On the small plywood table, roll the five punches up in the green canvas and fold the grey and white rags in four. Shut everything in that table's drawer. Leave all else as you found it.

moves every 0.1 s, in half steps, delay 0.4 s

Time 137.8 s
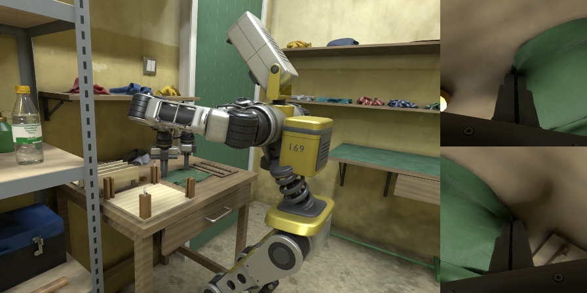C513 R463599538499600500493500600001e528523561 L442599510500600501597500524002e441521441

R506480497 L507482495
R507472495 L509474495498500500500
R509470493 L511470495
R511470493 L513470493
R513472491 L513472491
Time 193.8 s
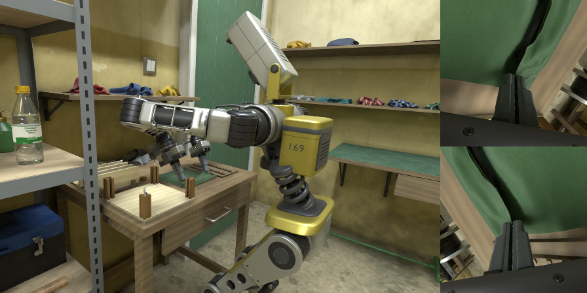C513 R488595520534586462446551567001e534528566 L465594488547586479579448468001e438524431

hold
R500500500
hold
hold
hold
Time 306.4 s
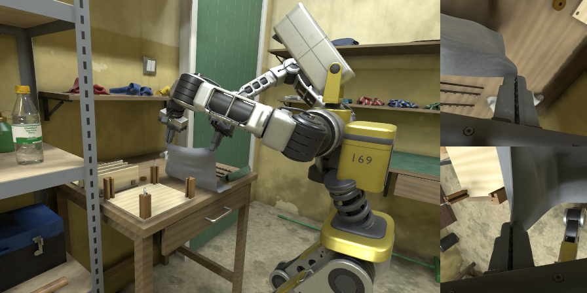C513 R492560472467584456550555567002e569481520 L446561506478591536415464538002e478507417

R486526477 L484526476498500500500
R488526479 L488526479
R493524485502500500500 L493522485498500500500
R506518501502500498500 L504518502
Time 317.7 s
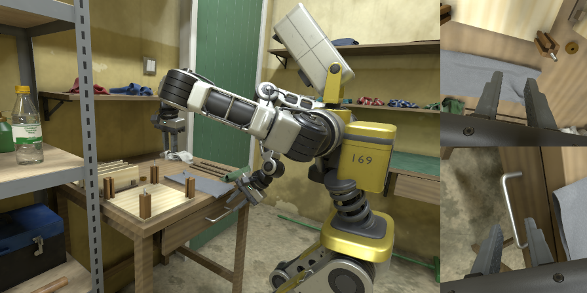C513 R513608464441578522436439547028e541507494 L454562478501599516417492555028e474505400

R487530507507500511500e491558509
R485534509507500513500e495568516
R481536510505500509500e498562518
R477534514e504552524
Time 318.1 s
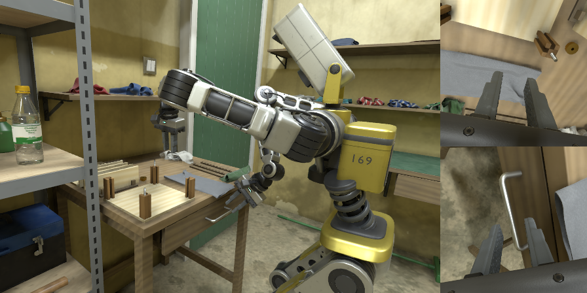C513 R512611465439575524438435545028e540514496 L454562478501599516417491555028e474505400

R477528512e507544531 Le500504500
R481524510e509540529
R485516507e508530521
R491512505e507520517
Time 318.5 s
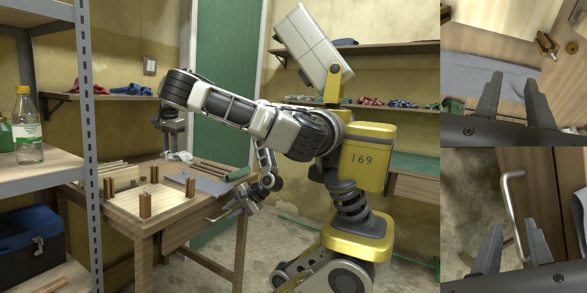C513 R508618467434570527443429542028e539527499 L454562478501599516417491555028e474505400

Re503512506
hold
hold
R500500500
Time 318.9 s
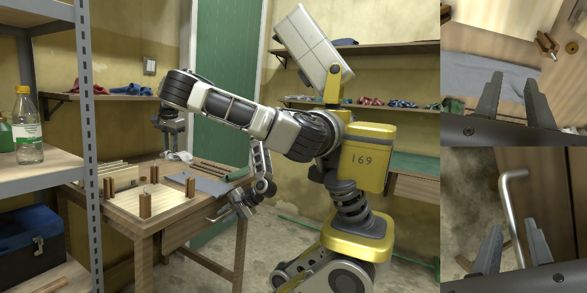C513 R505623469434570527443429542028e541533505 L454562478501599516417491555028e474506400

R500500500500500500495
hold
R500500500500500500495
hold
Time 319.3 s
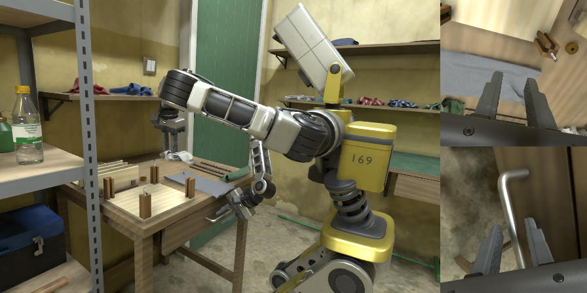C513 R504623469434570527443429542028e541534505 L454562478501599516417492555028e474506400

R500500500500500500495
hold
R500500500500500500496
hold
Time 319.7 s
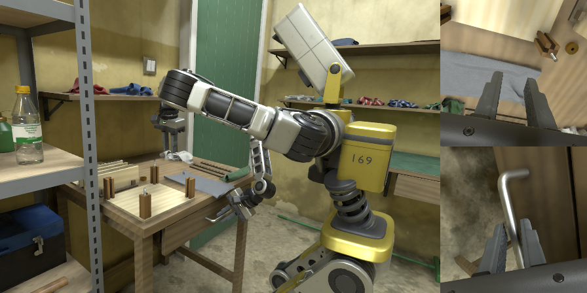C513 R504623469434570527443429542018e541534505 L454562478501599516417492555028e474506400

R502502498500500500497
hold
hold
hold
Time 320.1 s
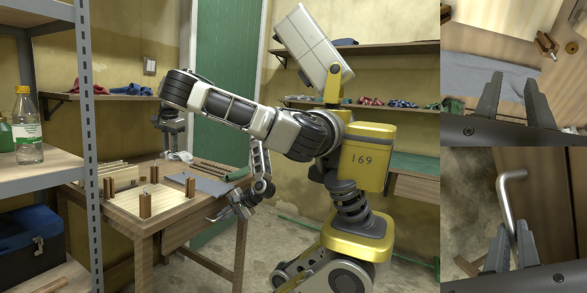C513 R504623469433569527443429542010e541534505 L454562478501599516417492555028e474506400

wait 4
R504502496498500498500e503506508
R507502495e507516515
R511502491496500496500e507514515
R517502488495500493500e507514513
R524502482493500491500e509518515
R528502478493500491500e509518515
R526502478493500491500e507516511
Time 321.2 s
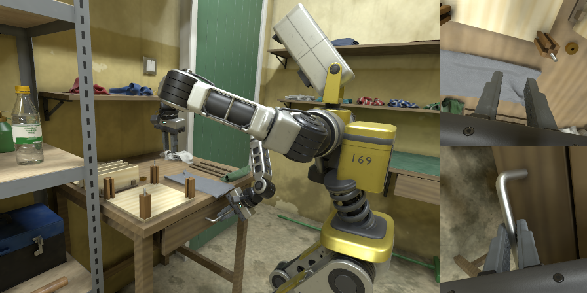C513 R504623469434570527443429542010e542536507 L454562478501599516417492555028e474506400

R524502480493500491500e507512513
R524502482493500491500e505510509
R524502482493500491500
R524502482491500491500
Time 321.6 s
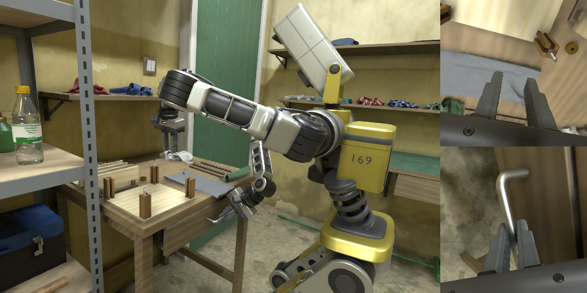C513 R507623467437574525440434544010e544538510 L454562478501599516417492555028e474506400

R524502482491500491500
R524502482491500491500
R524502482493500491500
R524502482493500491500
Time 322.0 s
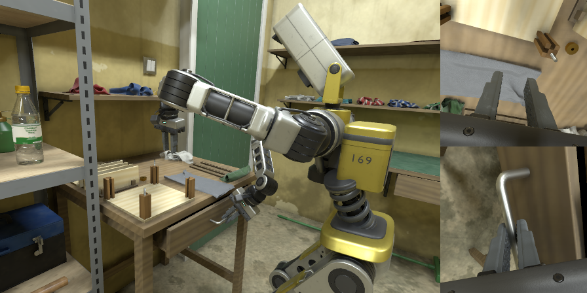C513 R510623465441578523437438546010e544539512 L454562478501599516417492555028e474506400

R524502482491500491500
R524502482491500491500
R524502482491500491500
R522502484493500491500
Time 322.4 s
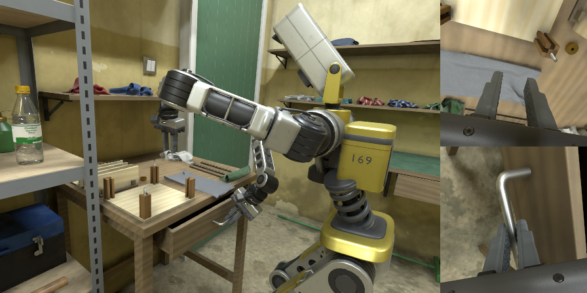C513 R513624463446582519433444549010e545539512 L454562478501599516417492555028e474506400

R520502484493500493500
R517502486494500495500
R517502488494500495500
hold
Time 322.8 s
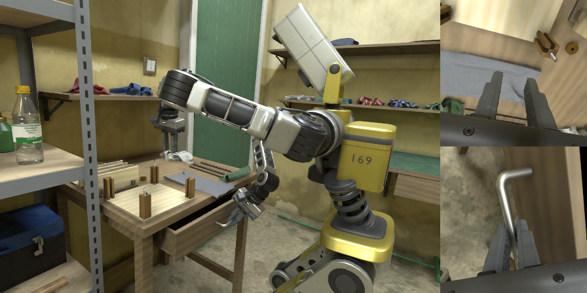C513 R515624461450585516431449551010e545539513 L454562478501599516417492555028e474506400

hold
hold
R513502491496500496500
R515502489494500495500
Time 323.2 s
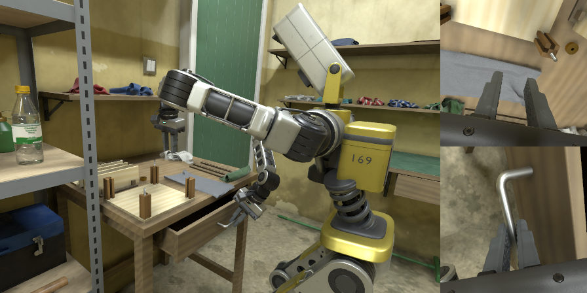C513 R516624460452586515429452552010e545539514 L454562478501599516417492555028e474506400

R517502486493500493500
R522502484493500493500
R524502482491500491500
R526502480491500489500
R526502480489500489500
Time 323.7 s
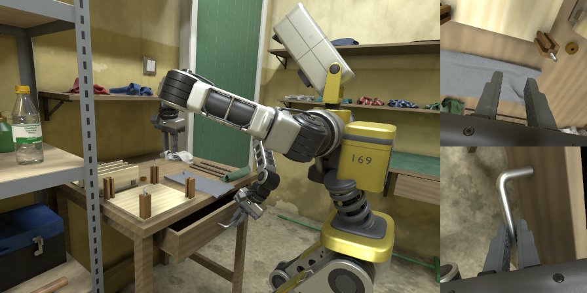C513 R517624460453587514429453552010e546539514 L454562478501599516417492555028e474506400

R526502480489500489500
R526502480489500489500
R528502480489500489500
R528504478489500489500
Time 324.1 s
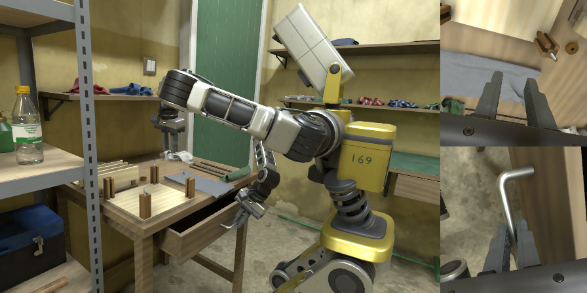C513 R520624457458590510426460554010e546539515 L454562478501599516417492555028e474506400

R526504480491500489500
R528504480489500487500
R526504480489500487500
R528504480489500489500
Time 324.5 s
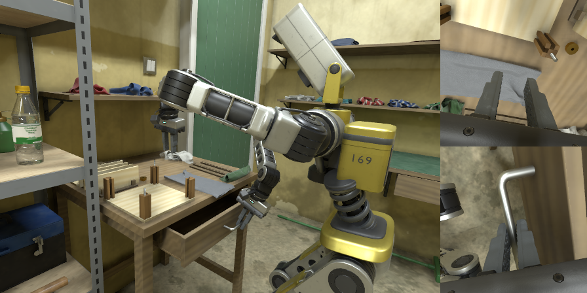C513 R523624455464593505424468556010e547540517 L454562478501599516417492555028e474506400

R528504478489500489500e500502498
R528504478491502487500e500504500
R528504478491502487500e502510500
R530504477489500489500e504512502
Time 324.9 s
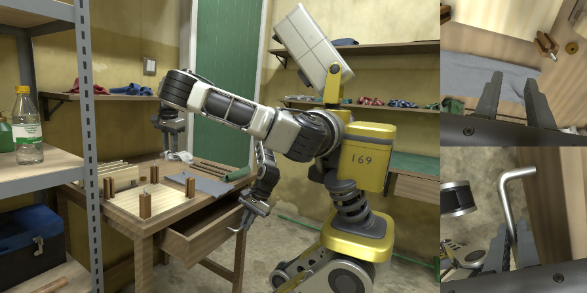C513 R526624453470596500422476557010e548540518 L454562478501599516417492555028e474506400

R534504475489500489500
R537504473489500487500
R537504473491500487500
R539504471491502489500
